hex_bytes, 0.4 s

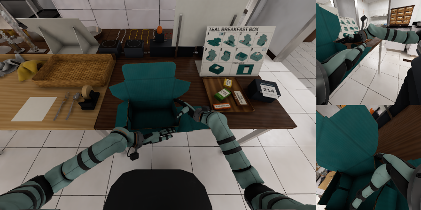R 68 484 316, -99 9 -9, -6 28 96, 81, tips 13 -31 89, 18 110 90, 4 111 91. L 29 522 137, 60 71 -38, -65 14 -75, 24, tips 47 -87 62, 23 -121 81, 4 -127 87. Base. Head 0 47. Camera 1350, 0 82 57, 100 0 0

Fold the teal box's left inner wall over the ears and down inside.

7C88118057E17ED7190008008008008008008008008008007FB7FD7FE800800800B06800800800800800800800800800800800800800800
